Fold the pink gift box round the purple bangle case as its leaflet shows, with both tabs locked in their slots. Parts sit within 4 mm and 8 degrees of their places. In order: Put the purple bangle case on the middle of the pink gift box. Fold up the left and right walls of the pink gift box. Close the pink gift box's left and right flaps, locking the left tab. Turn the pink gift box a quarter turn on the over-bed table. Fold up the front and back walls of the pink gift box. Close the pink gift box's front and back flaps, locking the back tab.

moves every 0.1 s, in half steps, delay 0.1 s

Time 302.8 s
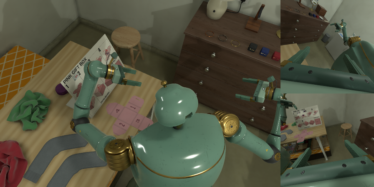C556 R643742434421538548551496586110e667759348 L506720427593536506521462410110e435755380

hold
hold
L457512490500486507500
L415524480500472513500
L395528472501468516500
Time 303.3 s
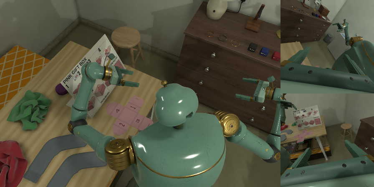C556 R643742434421538548551497586110e667759348 L500722426591539513529463412110e432755377

L398528472502468517500e445496407
L400528476502468517500e454496406
L400528476499468517500e459490403
L397530473499468517500e466484400
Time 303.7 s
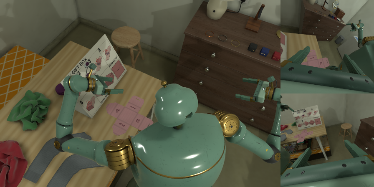C556 R643742434421538548551496586110e667759348 L477728420580549535554469422110e420755356

L397528473499468517500e474484399
L397528473499468517500e482484403
L396528475501468518500e490486409
L394528474499468517500e500494419
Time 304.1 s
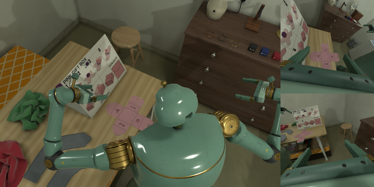C556 R643742434421538548551496586110e667759348 L455734414562558553575476438110e415752334

L394528474499468517500e507502432
L395528472499468517500
L394528474499468517500
L394528477501468516500
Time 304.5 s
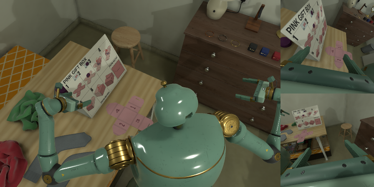C556 R643742434421538548551496586110e667759348 L432740408541563566590487457110e416752319

L395530482499470514500
L398534492497474513500
L400536501499476512500
L406538514498480509500e499502504
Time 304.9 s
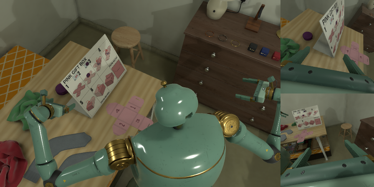C556 R643742434421538548551496586110e667759348 L410747405520567572597496477110e418754312

L412540526497484508500e494496518
L423544541496486505500
L436546554498490503500
L450548562499492502500
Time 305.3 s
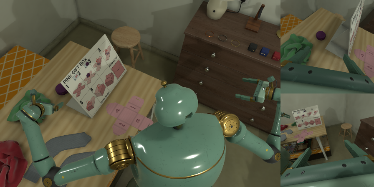C556 R643742434421538548551496586110e667759348 L392756412510569572599499487110e417753315

L457550568e492504559
L477552578500496500500e501518571
L496548580e508524572
L505530552
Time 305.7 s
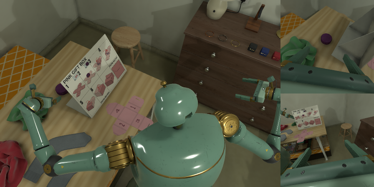C556 R642742434421538548551496586110e667759348 L385767427508570571599499490110e415752327

L505510519
hold
L500500500
hold
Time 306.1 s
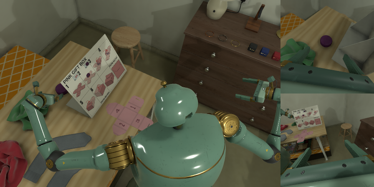C556 R643742434421538548551496586110e667759348 L385769432507569572600500490110e416754333

hold
L502522524497498500500
L504546551494498501500
L504556561492498501500
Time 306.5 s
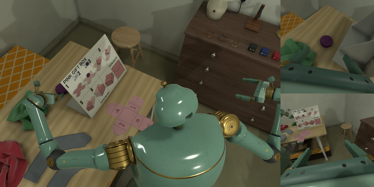C556 R643742433421538548551496586110e667759348 L386773436507570571600500491110e416755335

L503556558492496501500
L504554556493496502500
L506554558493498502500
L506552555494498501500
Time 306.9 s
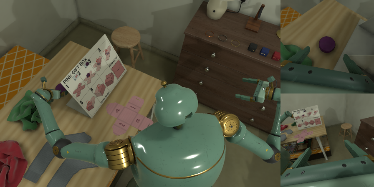C556 R643742434421538548551496586110e667759348 L386785448505574567600500493110e419757349

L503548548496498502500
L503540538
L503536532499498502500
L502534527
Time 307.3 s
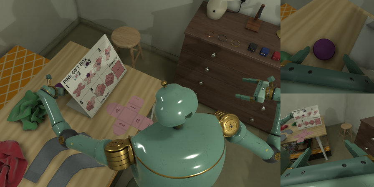C556 R643742434421538548551496586110e667759348 L387795458504576565600500494110e424757361

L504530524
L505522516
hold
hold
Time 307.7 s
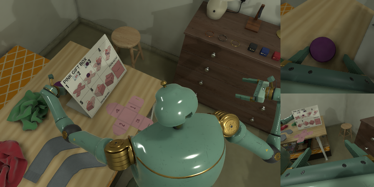C556 R642742434421538548551496586110e667759348 L387800463503576565600501494110e427757368

hold
L500474477
L499448456e475508448
L499436446e472504441
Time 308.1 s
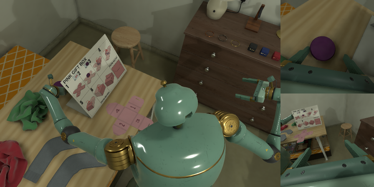C556 R643742434421538548551496586110e667759348 L387796460503577564600501494110e426757366

L499442452
L500464470
L500486490
hold
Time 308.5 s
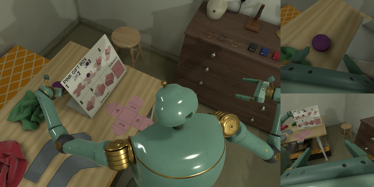C556 R643742434421538548551496586110e667759348 L387787452503576564600501494110e421757355

hold
L483512519
L469526540
L473532545
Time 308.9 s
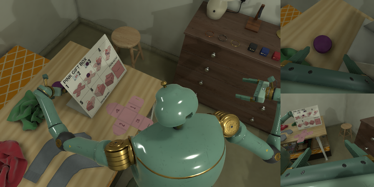C556 R643742433421538548551496586110e667759348 L384788454504576564600500494110e422756357

L479530540
L488528531
L495528526
L499526524
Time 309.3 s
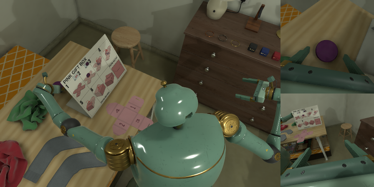C556 R643742434421538548551496586110e667759348 L380795462504576564600500494110e426749372

L502518517e525436560
L504508508e516450538
Le506480515
hold
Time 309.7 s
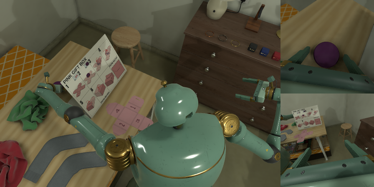C556 R643742434421538548551496586110e667759348 L381799466504576565600500494110e431739383

hold
L494500501498490499460e491548473
L496500502498482499460
L502504501498488499460
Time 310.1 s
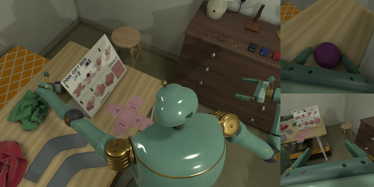C556 R643742434421538548551496586110e667759348 L380799466501577564600500499081e430742381

L502500501501496498490
L502500501500498500490
L500500500500500500490
hold
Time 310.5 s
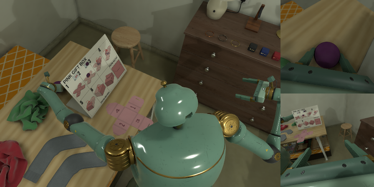C556 R643742434421538548551496586110e667759348 L380799466498577564600500503077e429748378

hold
hold
hold
L500474490
L500448480
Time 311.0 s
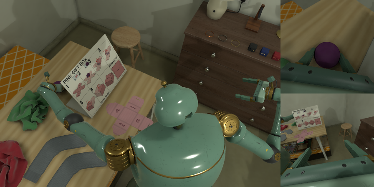C556 R643742434421538548551496586110e667759348 L380799466499577564600500503077e429747378

L502436464502502501500
L506436449501506498500
L507438435501508498500
L509440426501510498500
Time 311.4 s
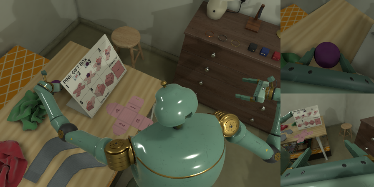C556 R643742434421538548551496586110e667759348 L381787459499577564600500501077e423752365

L509444416501510498500
L508448408501512498500
L510454402501512498500e477486402
L513460401501512498500e484484399
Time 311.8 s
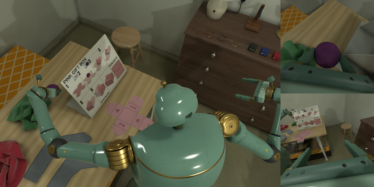C556 R643742434421538548551496586110e667759348 L382776441503576565600500495077e415751344

L520466402503514500500e490478399
L529474406503516500500e496476401
L543482415501518498500e506486411
L560490425500520497500e515506428
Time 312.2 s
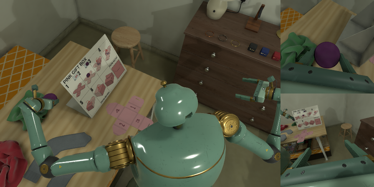C556 R643742434421538548551496586110e667759348 L387769420509575566599500486077e413747322

L573496435501522498500
L585504439500524500500
L594508444498524499500
L592510450498524499500
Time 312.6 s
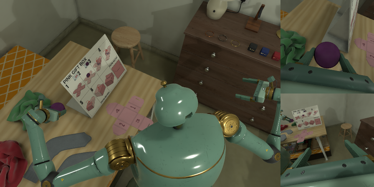C556 R643742434421538548551496586110e667759348 L402768405519574564596500471077e419752308

L559506470
hold
hold
L500500500501502498500
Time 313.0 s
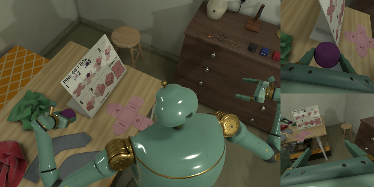C556 R643742434421538548551496586110e667759348 L414770399526575561592500461077e423756302

L501498498
L501498498500500500500
hold
B500497505
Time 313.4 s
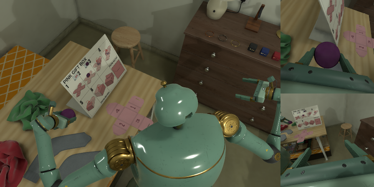C556 R643742434421538548551496586110e667759348 L414770399527574561592499460077e423756302

B499491515
B498485527
B498479538
B497473547
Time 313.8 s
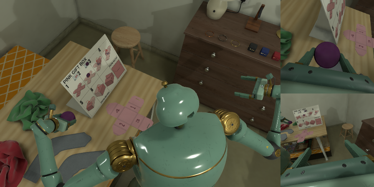C556 R641742438419538545547496588110e670759354 L415770393524574562594499465077e428756297

B497469556
B497465564
B497461570
B497458574
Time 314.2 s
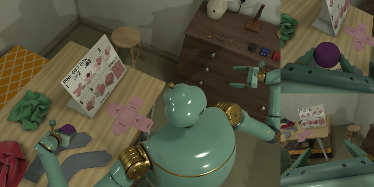C556 R635742455413538530531496595110e677759377 L419770373513574566598499481077e448756280

B497456576
B497456578
B497457578
B497458575
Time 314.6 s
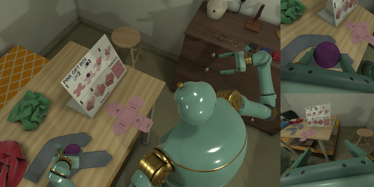C556 R623742474408538512512496599110e680759410 L429770350500574567600500501077e479756263

B496459571
B496463566
B497467559
B498471550
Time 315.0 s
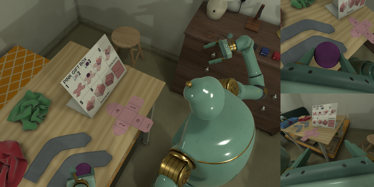C556 R605742493408538489487496599110e676759441 L446769325483574565597500525077e512756254

B498477541
B498483531
B499489520
B499495509
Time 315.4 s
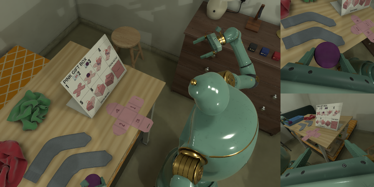C556 R594742500410538478475497597110e671759458 L457770315476574562593500537077e532756252

hold
hold
hold
hold
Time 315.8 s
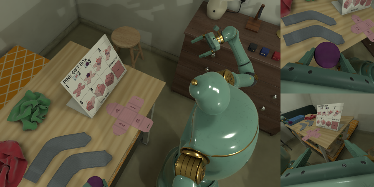C556 R591742501411538476473496596110e670759460 L459770312474574562592499539077e535756252

R463520474502490496500 L515506547500508500500
R424538448503480494500 L532514593500518500500
R409546441505478493500 L536518611498522500500
R411546439505478493500 L536518611500522500500e458502521
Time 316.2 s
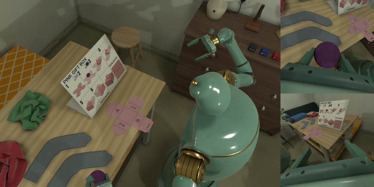C556 R583746496414541470466496594110e668760462 L462772322478575563594499533077e532755253

R413544437503478494500 L538516609502520502500e453508529
R413546437503476494500 L538516609502520502500e449514536
R413546439503476494500 L538516609500522500500e445524548
R413544439503478494500 L538516609500522500500e444534564
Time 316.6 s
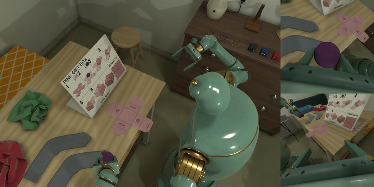C556 R564757482422546457450496586110e662761470 L470776346488576564598500518077e521756258

R413544439504478496500 L538516609502520500500e447540574
R413544439504476496500 L538516609502520500500e452542581
R416544443502478496500 L535516607500520502500
R420542446502480496500e416482559 L535514603500520502500
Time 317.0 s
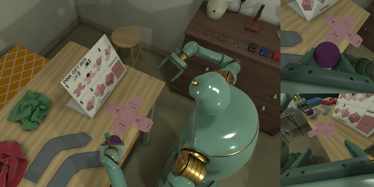C556 R544767469434551445435496576110e650757485 L478780370499576565600499503077e509764274

R424540448504480498500e405516536 L534514597500520500500
R424538450502480498500e397546513 L534514595500518500500
R422540446502480498500e389556498 L535514599502518500500
R417542442502478498500e380552489 L535514603502520500500
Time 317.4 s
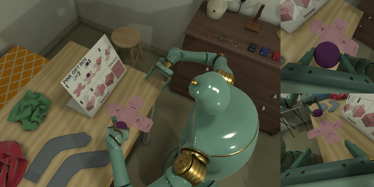C556 R527776457445553436423498564110e629759493 L485784391508577564599500488077e501769293

R413542441502476498500e375544481 L535516607500520502500
R411544441502476496500 L538516609500520502500
R433534453502482498500 L531510583500516500500
R469514477 L516502541
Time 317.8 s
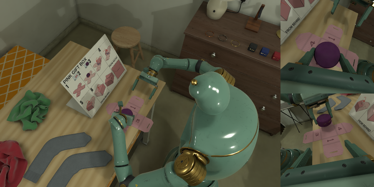C556 R509786444459555427413500549110e602769489 L492788414518577562596500473077e498772314

L505498510502502502500
R500498500
hold
R500506500 L500510498
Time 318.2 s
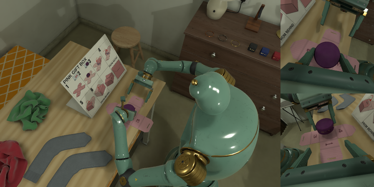C556 R505788441461556426411500546110e597770488 L494788420519576561595500470077e497771319

R502514502 L497532494
R502520504502500498500 L497542492
R503522506 L497536494
R503522506500502498500 L500526498e514514499
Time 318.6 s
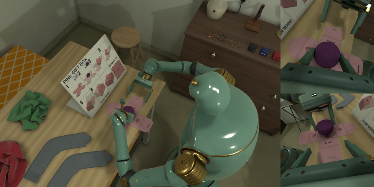C556 R505791442462556427412500547110e597770487 L493794419520576561595500470077e499774318

R503522506 L500518500
R502516504 L500510500
R500506502502500500500 L500504498
R500500500
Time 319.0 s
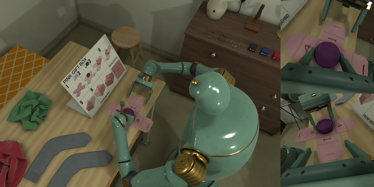C556 R505795443461556427412501547110e598771486 L493799419520576561595500470077e501776317

hold
hold
L500504498500500500533
hold
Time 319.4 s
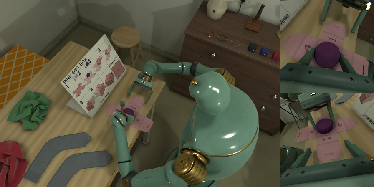C556 R505795443462557427412501547110e598771487 L493799419519576562595500469077e501776317

hold
L502498500
hold
hold
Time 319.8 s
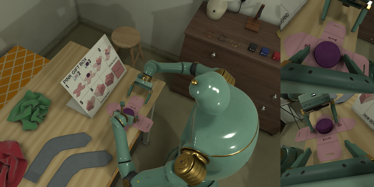C556 R505795443462557427412501547110e598771487 L493799419519576561595500470110e501776317

L497490490
R500500500 L489476471504502498500
L481472458508506495500
L477482452511510493500
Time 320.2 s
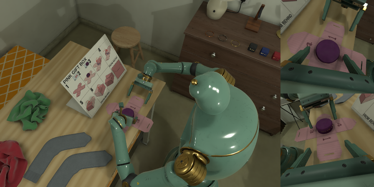C556 R505795443461557427412501547110e598771487 L492797416520576562595500469110e501775315

L475492452517512492500
R500500500 L473502453521514492500
R500500500498500500500 L473508451521514490500e516508462
L470508449521514490500e513506470
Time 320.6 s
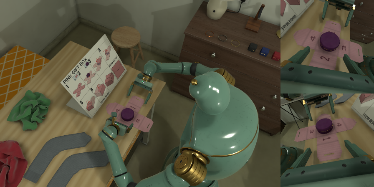C556 R505795443461557427412501547110e598771487 L486795404531565569591499459110e502774304

R500500500 L478504460517512492500
L490502481510506495500
hold
hold
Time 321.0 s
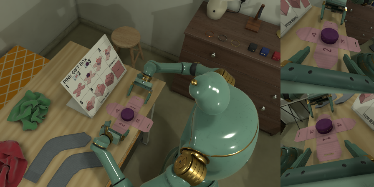C556 R504796443461556427412501547110e598771486 L482796397539555573588499453110e504775300

hold
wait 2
R502498498 L502498500
hold
hold
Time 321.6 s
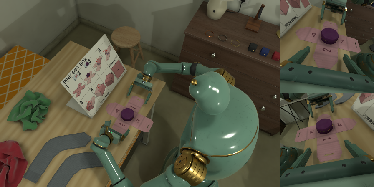C556 R505795443462556427412501547110e598771486 L482796397539556573588499453110e504775300

hold
R500508500500500500495 L502510500498500500495
R502518500 L502518502
R502520500500500500495 L502520502500500500495
R502518500 L502518500
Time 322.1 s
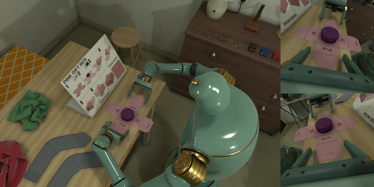C556 R505797443461556427412501547105e598772486 L482798398539556573588498453105e504776300

R502510500500500500495 L502512498500500502495
hold
R502504498500500498495 L502504498498502498495
hold
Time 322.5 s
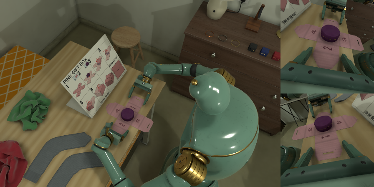C556 R504799443461556427412500547096e598773485 L482800398539556573588500453094e505776300

R504504498502500498495 L502504500498500498495
hold
R502504498500500498495 L504504500498500498495
hold
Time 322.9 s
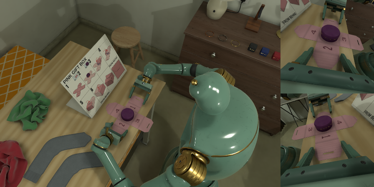C556 R504799444461556427412500548088e598772486 L482800398539556573588500453087e505776300

hold
R502494498509500493490 L504496500488500503490
R500482496521500488500 L504490502477500510500
R497474494527498485500 L504482504471502513500
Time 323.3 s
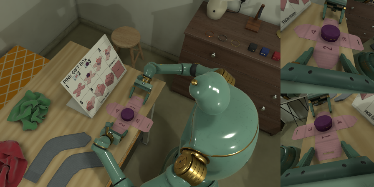C556 R505799443462559429412501548087e598772486 L482800398538559571588499453087e504775300

R497472492530498483500 L505480506469502515500
R495470488534498482500 L505480510468502517500
R492468485536498480500 L507478511464502518500
R490470483536498480500 L509478513464502518500
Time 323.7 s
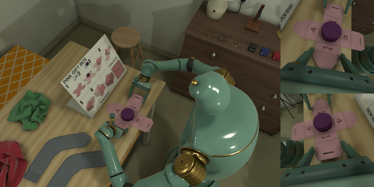C556 R504794442469576442412501548087e589763490 L483797398531576558589499454087e496768303

R488474481536498480500 L510482515464504518500
R490478479532498483500 L510486515468504517500
R490482481527498485500 L510488515473504515500
R492488485521500488500e452474481 L509490513481504510500
